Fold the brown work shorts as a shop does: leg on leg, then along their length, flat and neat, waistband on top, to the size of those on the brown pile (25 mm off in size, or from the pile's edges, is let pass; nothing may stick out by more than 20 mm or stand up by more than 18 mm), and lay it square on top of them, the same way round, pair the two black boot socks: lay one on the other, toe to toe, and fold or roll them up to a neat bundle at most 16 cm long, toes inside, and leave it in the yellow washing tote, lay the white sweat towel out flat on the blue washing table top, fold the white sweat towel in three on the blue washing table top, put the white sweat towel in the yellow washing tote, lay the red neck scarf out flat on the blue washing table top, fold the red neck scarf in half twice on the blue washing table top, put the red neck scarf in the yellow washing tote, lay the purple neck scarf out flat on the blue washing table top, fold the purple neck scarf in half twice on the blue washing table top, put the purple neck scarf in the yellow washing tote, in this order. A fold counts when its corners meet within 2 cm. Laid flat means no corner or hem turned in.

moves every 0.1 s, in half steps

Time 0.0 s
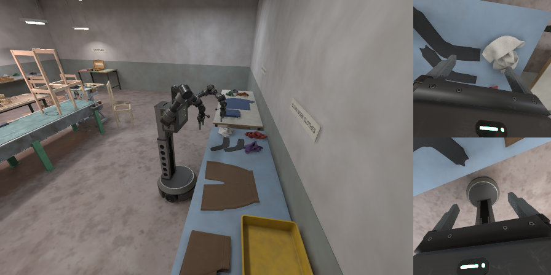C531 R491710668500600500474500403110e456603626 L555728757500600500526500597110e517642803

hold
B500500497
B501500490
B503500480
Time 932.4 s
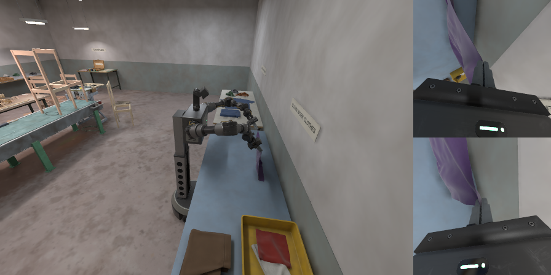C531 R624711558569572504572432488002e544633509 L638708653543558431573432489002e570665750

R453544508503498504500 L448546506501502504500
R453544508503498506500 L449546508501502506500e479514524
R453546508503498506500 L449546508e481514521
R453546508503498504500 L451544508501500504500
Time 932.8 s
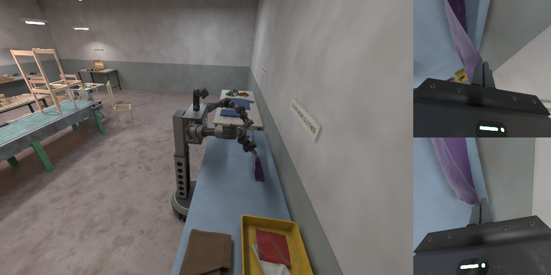C531 R614720560566574507575435488002e543637506 L628717654541559431574434488002e566669755

R455544507503498504500 L450546506501500504500
R453546508503498504500 L451546508501500506500
R453546508503498504500 L451546508501500506500
R453546508503498506500 L451546508501500504500
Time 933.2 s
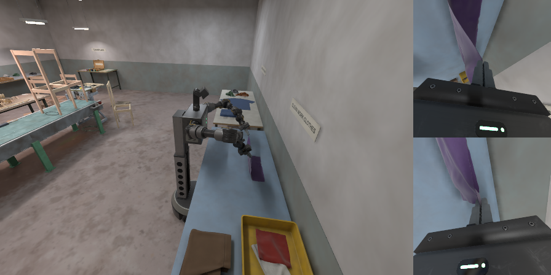C531 R604730561565576509576436488002e543643504 L618727656539561431577437488002e563673759

R454544505503498506500 L448548506501502504500
R454544505503498504500e500544486 L451546508501500506500
R453548508503498506500e495550481 L451546508501500506500
R453548508503498506500 L450548506501500506500
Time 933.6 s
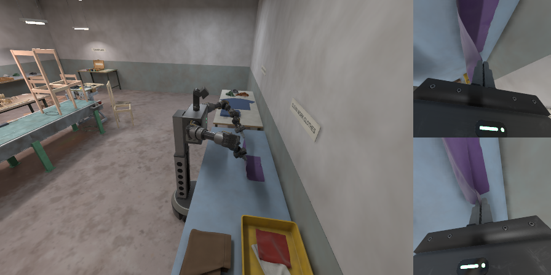C531 R595739563562578511579440487002e543652501 L607736658537563432579440487002e559678762

R455546507503498506500 L453548508501500506500
R453548508 L453548510501500506500
R453548508501500506500 L451548508501500506500e485516510
R453548508503500506500 L451548508501500506500
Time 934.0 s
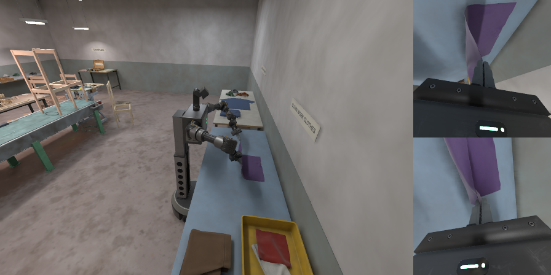C531 R585749564559580513581442487002e543660499 L597747659534565432581443487002e555683764

R453548508503500508500 L453548508501500506500
R450548506503498506500 L453548508501500506500
R452546506501498506500 L453546508501500506500
R452546506501500506500 L451548508501500506500
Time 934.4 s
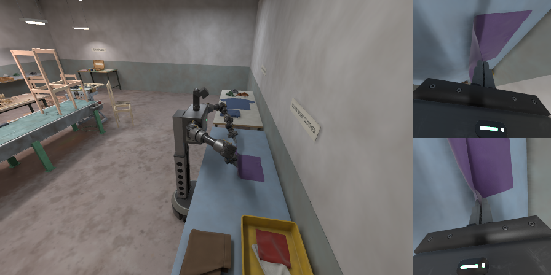C531 R575759566555582514583446487002e542670498 L587757661532567433583447486002e552688766

R453546510503500506500e491546495 L451548508501500506500
R451546510503498506500 L451548508501500506500
R453544508503498506500 L451546508501500506500
R452544506503500508500 L450548506503500506500
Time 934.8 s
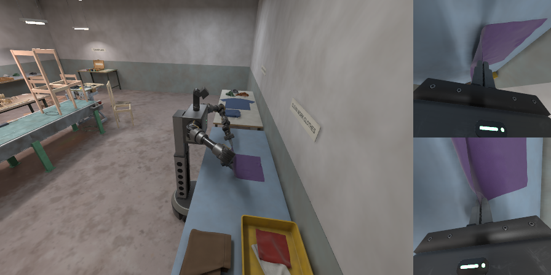C531 R565769567552584516585450487002e539680496 L577766663529568433586450486002e548693767

R452542506501500508500 L450546506503498506500
R453542508501500506500 L449548508505498505500
R453542508501500506500 L449548510505498505500
R453540508501500506500 L451546508505498505500e493522495
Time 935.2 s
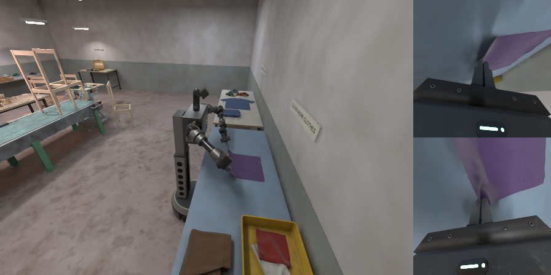C531 R556777569548586517588454486002e534691494 L567776664527572436588454486002e545699767

R455538507501500506500 L452544506505498505500e493522495
R460534504501500506500 L456540505505498505500
R464530504501500506500 L462536506503498506500
R470524505 L471528507503500504500
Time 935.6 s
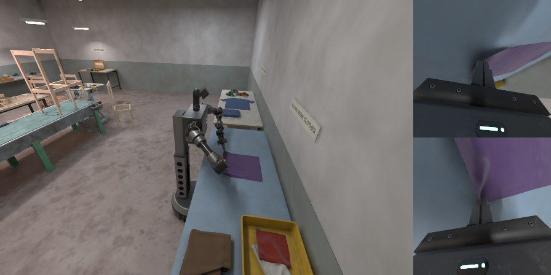C531 R547785570544588517590458485002e528700493 L558785665525574438589458486002e543704766

R477518506 L477520506503500504500
R484512503502500502500e485512496 L482514503
R492506501e496502499 L490508500
R496504501 L496506501
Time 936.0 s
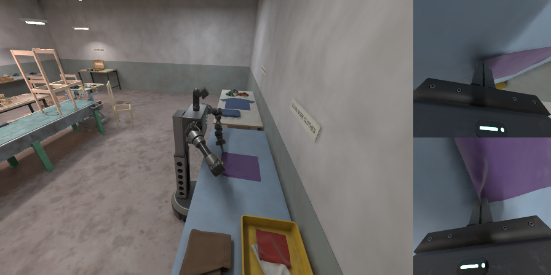C531 R544787571543588518590459485002e524704492 L554788666524576439590459485002e541706766

hold
hold
hold
R498500500498500502500 L498498500502500502500
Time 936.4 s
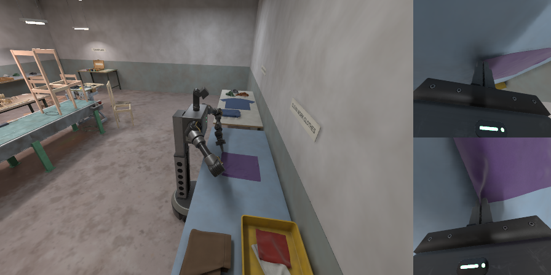C531 R543788571543588518590459485002e523705492 L554788666524576439590459485002e541706766

R498500500499500504510 L498500500503498504510
R498502500499500506507e526486512 L496502501503498506507
R494504499500500510515e529486516 L494502503505498507516
R490502500500500514500 L492502503508498511500
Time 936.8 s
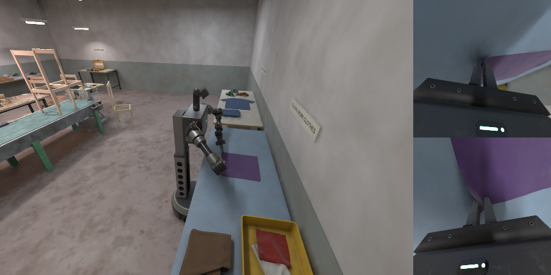C531 R543788571539590517592463485011e528702494 L553789667522578441592463485007e543706765

R489502498499502516517e551474528 L490502504510498515522
R488502498497502519500e548480533 L488502504513498516500
R486502498497502519533e539484530 L487502506515496518515
R484500499497502519500e539480530 L485500504517496516500
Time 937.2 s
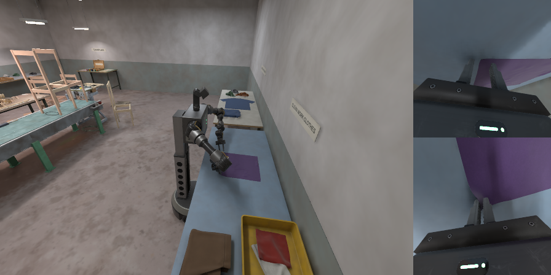C531 R540788571528594516595474485008e537698499 L551789668514585449595475484040e548704762

R486498498495502519540e542478534 L485496504521496515508
R488496498495500519500e540474534 L488494502520498513500
R493492497495500517500e536474533 L494490503520498511500
R500484498492502513500 L498486502524498508500
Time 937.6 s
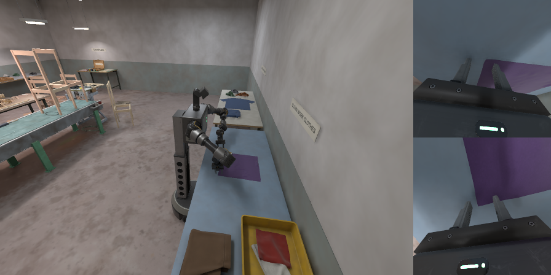C531 R538787570516598513598486485048e544693505 L549788668507592461598485484048e559701755

R506476499491502509500 L504478499526498508500
R510472496491500509500 L512472498525498506500
R512470496491500509500 L512468498525498504497
R510466498491500509500 L514466498525498504500
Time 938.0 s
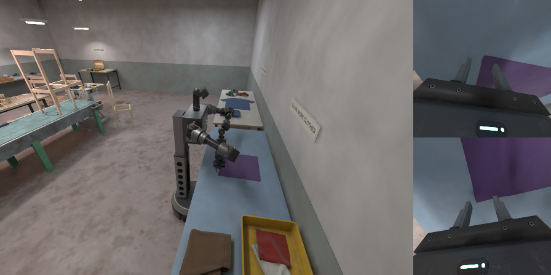C531 R539782570510599507598492484048e552685512 L550782668504597477598492484045e575693737

R504468499491500509497 L516468497525498504500
R502470502493500509500 L516470497523500504500
R502472502493500509500 L514472496521500505500
R502476500495500507500 L512476496517500505500
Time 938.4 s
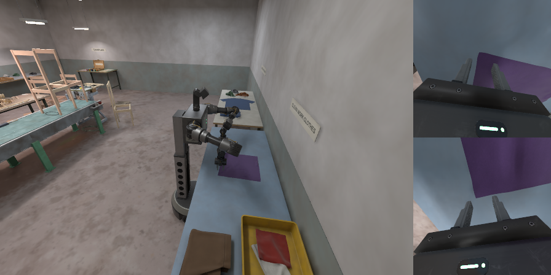C531 R540775570503600502599497485045e557677518 L554776668502600492599497484045e585683719

R500480502497500505500 L510480496513500504500
R500486500497500505500 L508486499509500503500
R500492500 L504492499506500501500
L502496500
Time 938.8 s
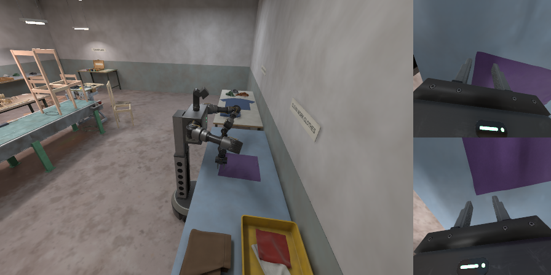C531 R540772570500600500599500484045e558674519 L555773667500600500599500484045e587678713

hold
hold
R498500502
hold
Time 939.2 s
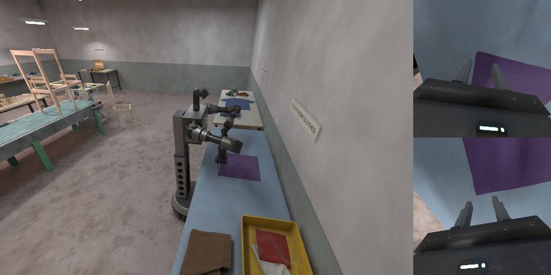C531 R540772570500600500599500485045e558674520 L555773667500600500599500484045e587678712

hold
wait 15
R500504498 L500504500
R498508498500502500500 L500510498
R495518497 L499518496
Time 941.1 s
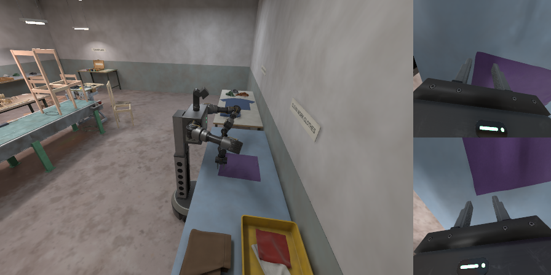C531 R540773570500600500599500484045e558675519 L555774667500600500599500484045e587679712

R493526495 L497526494e499520492
R491538491500502500500 L497538494500502500500e497530494
R491544491 L499546494e495536495
R493550495500502500500 L497550496500502500500
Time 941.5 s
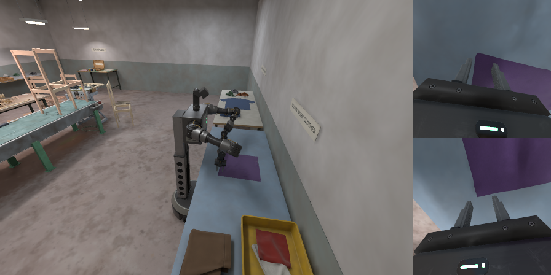C531 R538781569500600500599500483045e556682518 L555781666500600500599500483045e586685711

R496548499500502500500 L500548498500502500500
R498544500 L500542500
R500534500e482542489 L498534500
R500522500e484534488 L498522500
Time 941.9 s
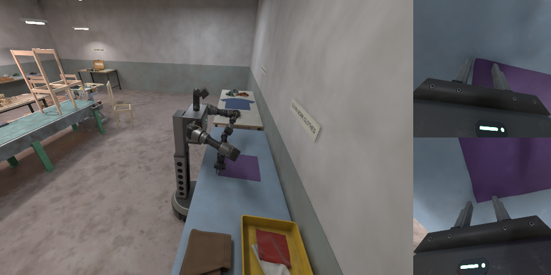C531 R538790568500600500598500482045e553690517 L555790666499600500598501482045e585692711

R500512500 L500514500
R500506500
hold
hold
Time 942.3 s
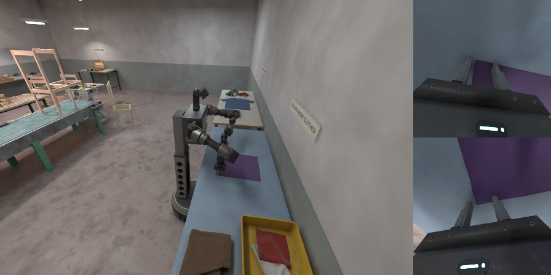C531 R538791568500600500598500482045e552693516 L555792666500600500598500482045e584693712

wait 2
L500502500
R500502500 L500504500
R500504500
R500506500 L500506500
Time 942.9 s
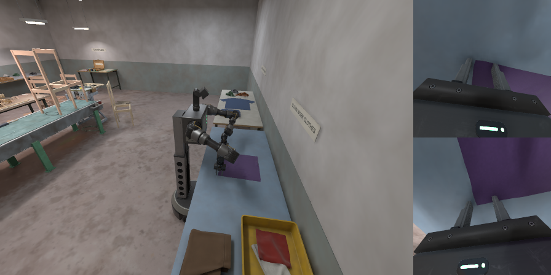C531 R538792568500600500598500482045e552693516 L555792666500600500598500482045e584693712

R500506500
R500506500
L500504500
hold
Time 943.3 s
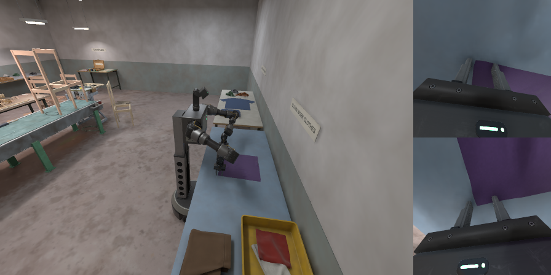C531 R538792568501600500598499482044e552694516 L555792666500600500598500482045e584694712

hold
R498506500500500502494 L498504500500500502494
R496506501 L496504501
R494504501500500502488 L494504501500500500488
R490504500 L492504501
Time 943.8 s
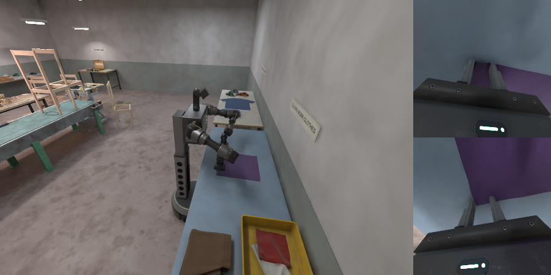C531 R538792569501600500598499482033e552694516 L555792666501600500598499482033e584694712

R490504500500500502495 L490504502500502502495
R490504500 L490504502
R492504501500500502494 L490504502500500502494
R492504501 L490504502
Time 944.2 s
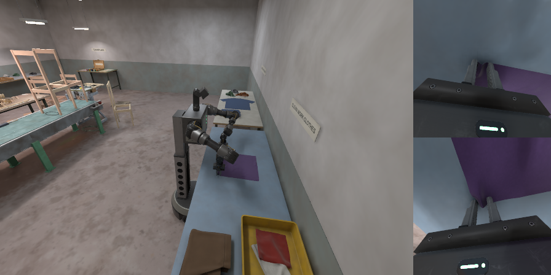C531 R536792569500600500598500482023e552694516 L553792666500600500598499481023e584694711

R492504501500500500494 L490506502500500502494
R490504502 L492506503
R490506502498500502494 L490504504500500502494
R490504502 L490504504
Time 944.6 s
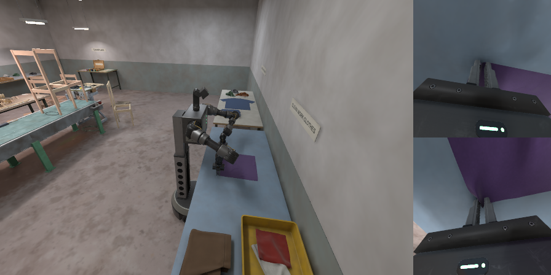C531 R535792569501600500598499482012e552695517 L552792666500600500598500482012e584695712

R492504501500500502496 L492504501500500500496
R492504501 L492506501
R492504499500500500495 L492504501502500502495
R492504499
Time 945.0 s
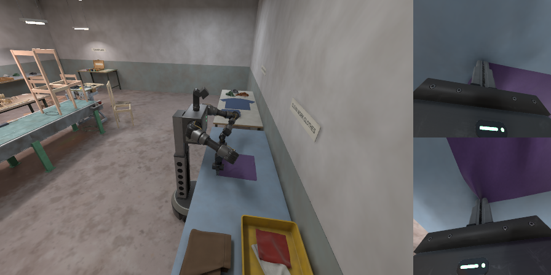C531 R534792569501600500598499482002e552695517 L550792667500600500598500482002e584695711

L496504501
R498506500500500502500
L498506500
hold
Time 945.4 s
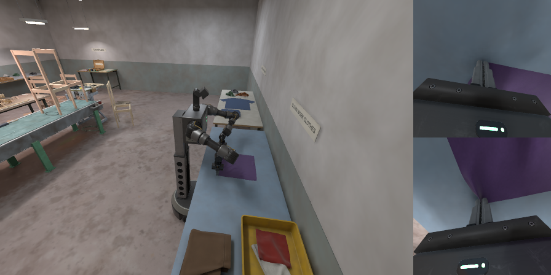C531 R533792569500600500598500482002e552696517 L550792667500600500598500482002e584695710

hold
R498502500 L500502502
R500500500 L500500502
R504492499 L504494499
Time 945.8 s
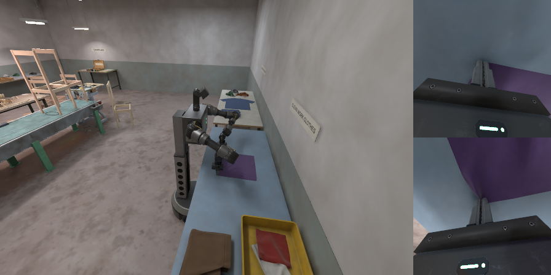C531 R533792569500600500598500482002e552696517 L550792667500600500598500482002e584695711

R508484499 L508486499
R512476498 L512476498
R514472498 L516472497
R520468497 L520466497
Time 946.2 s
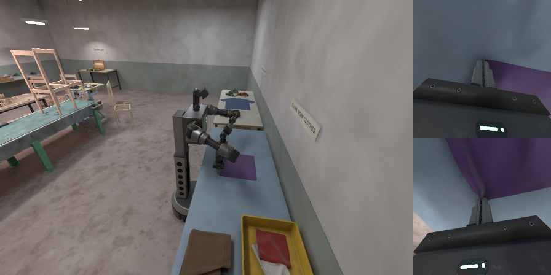C531 R536787569500600500598500482002e553691516 L553787666500600500598500482002e585691711

R526462496 L526462496
R528458496 L528458496
R528458496498500502500 L527456494
R530458495 L527456494
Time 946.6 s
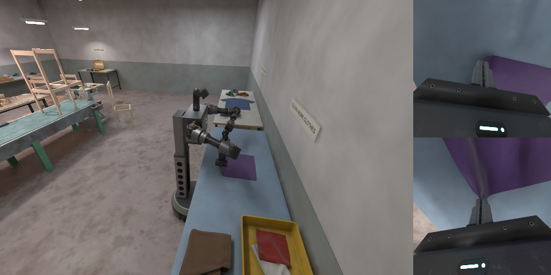C531 R542778568499600500598501482002e554683515 L558778665500600500598500482002e587683712

R530458495 L530458495
R532458495 L534460495
R536460494 L536462494e503454506
R538464494 L538464494
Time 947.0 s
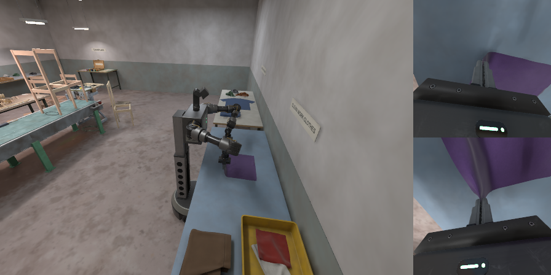C531 R549770567499600499598501482002e555674514 L566770664500600500598500482002e587674713

R537466492e498458490 L538466494
R539468492 L541468493
R543470493 L543468493
R545474493 L545472493
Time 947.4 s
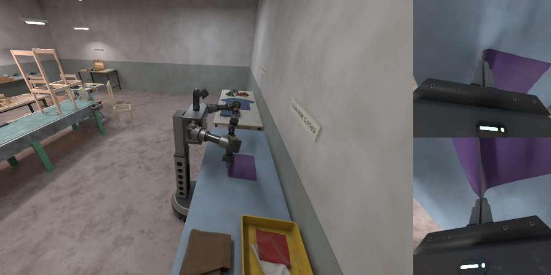C531 R557763565499600500598501482002e554666512 L574763663500600500598501482002e587667714

R545476493 L545476491
R547480492500500498500 L549482490500500498500
R551484492499500496500 L551486492499500496500
R551490490499500496500 L551488492
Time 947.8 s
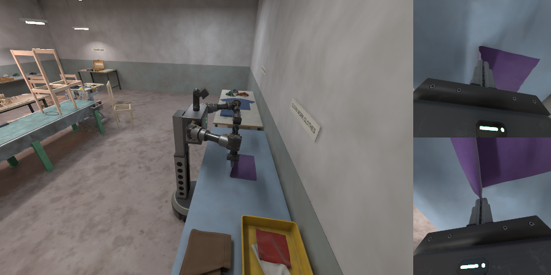C531 R567759563500600499598499482002e553663512 L584759661501600500598499482002e587663715

R551492490499500496500 L551490492499500496500
R551494492499500496500 L553494490499500496500e502488489
R551496492499500494500 L553498491499500494500
R553502491499500494500 L553502491499500494500
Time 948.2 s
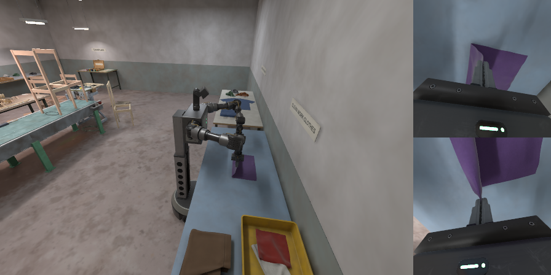C531 R578758561503600499598496482002e554661513 L595758659504600500598496481002e587661713

R551508492499500494500 L549508492499500494500
R551512492499500494500e508502513 L549510490497500494500
R551514490499500494500 L551514492497500494500
R551516490499500494500 L551518492499500494500
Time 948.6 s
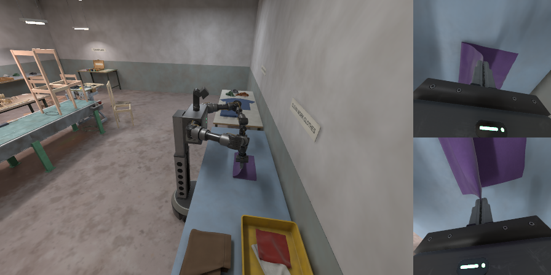C531 R589761559507600498598493482002e556662515 L606761657507600498598493481002e588663711

R547520492499500494500 L549520492499500494500
R545526493499500494500 L545524491499500492500
R543530491499500492500 L543528493499498492500
R541532493499500492500 L541532493499500494500
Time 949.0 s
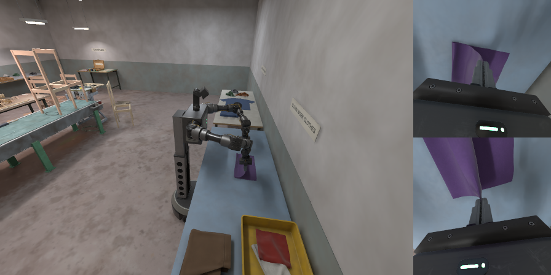C531 R598767558511599498598489482002e557666518 L615766655511599498598489482002e589667707

R540534494499500492500 L540536494499500494500e504520475
R538536494499500494500 L538536494499500492500
R535538492499500494500 L535536492499500492500
R533540493499500492500 L533540493499500492500
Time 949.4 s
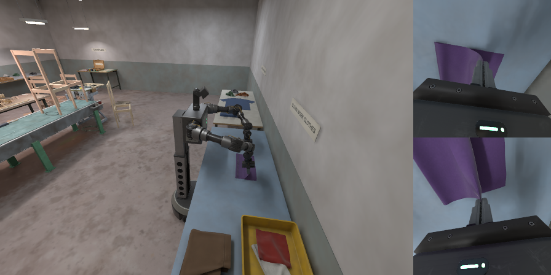C531 R606774556515599497597485482002e559672521 L623774654515599497597484482002e589672702

R532540495499500492500 L534540495499500492500
R528540496499500494500 L530540495499500494500
R528540496499500494500 L528540496499500494500
R523536494499500494500 L522536497499500494500
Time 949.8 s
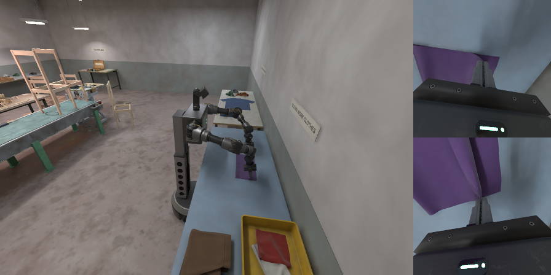C531 R612783555519598496597481482002e560679525 L629783653519598497596480482002e589679698

R518530497499500494500 L518530497
R514524498 L514524498499500496500
R510520498499500496500 L510520498
R506512499 L506512499
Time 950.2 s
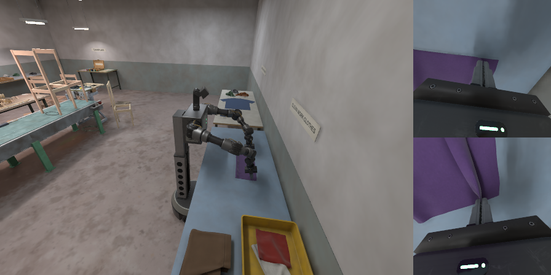C531 R615788555521598496596478482002e560683527 L632788652521598496596479482002e588684696

R504506499 L506506499500500498500
R502502500
hold
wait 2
R500502500500500502500 L502502500500500502500
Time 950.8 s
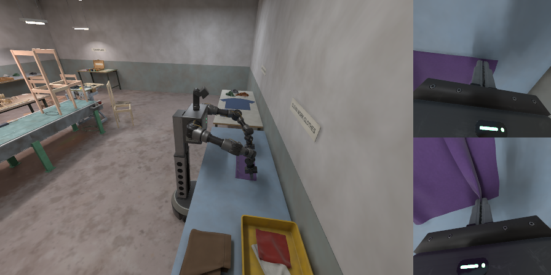C531 R615788554522598496596478482002e560684527 L633788652522598496596478482002e588684695

R502504500501500506500 L504504499501500506500
R502506500501500508500 L504506497501500508500
R502506500501500508500 L504506499501500506500
L502504500501500504500
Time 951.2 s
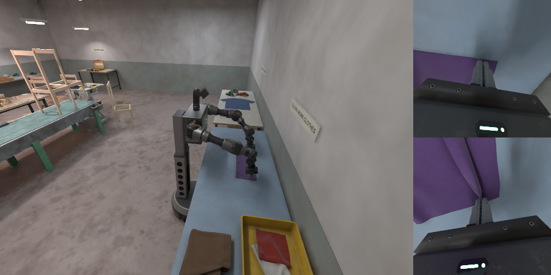C531 R616789554517598497597483482002e561685530 L633789652518598497597482482002e588686692

hold
hold
hold
hold
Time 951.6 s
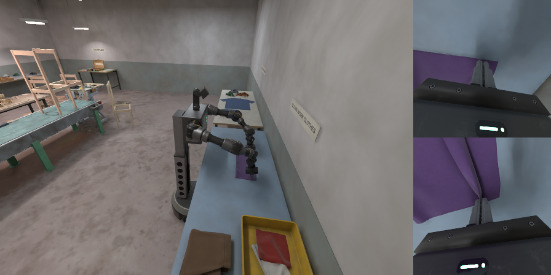C531 R615790554516599497597483482002e561685530 L633789652517599497597483482002e588686692

hold
R506498497500500500514 L506498499500500500514
R512498496500500500530 L514498498500500500530
R518496497 L518498497
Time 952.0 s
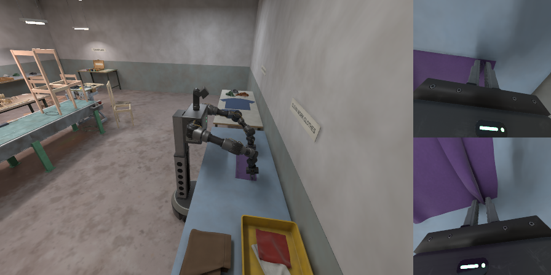C531 R617789554516599497597483482025e562685531 L635789651517599497597483482019e588686690

R518498497500500500531 L518498497500500500536
R520496497 L518496497
R518496497500500500516 L518496497500500500521
R518496497 L518496497
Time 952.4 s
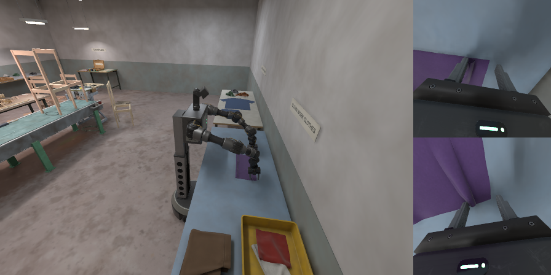C531 R621789553516599497597483482062e563686534 L639789651516599497597483482062e587687687

R515498496 L515496496500500500503
R510498496 L510498496
R506498499 L506498499
hold
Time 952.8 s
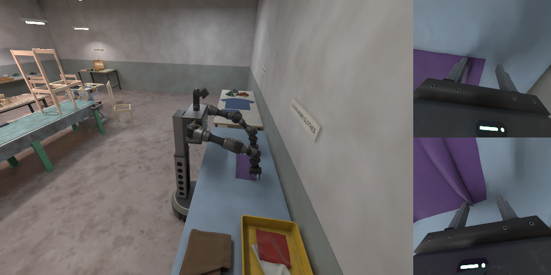C531 R623788553516599497597483482062e563686536 L641788650516599497597483482064e587687684

R500500502500500500503
R498500500
hold
hold
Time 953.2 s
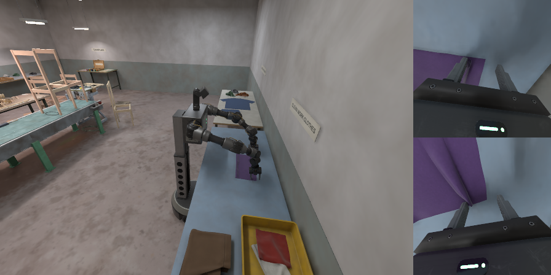C531 R623788553516599497597483482065e563686536 L641788650516599497597483482064e587687684

hold
hold
R498496500 L498498500
R496494501500500500494 L494496501500500500495
R490490502 L490490502
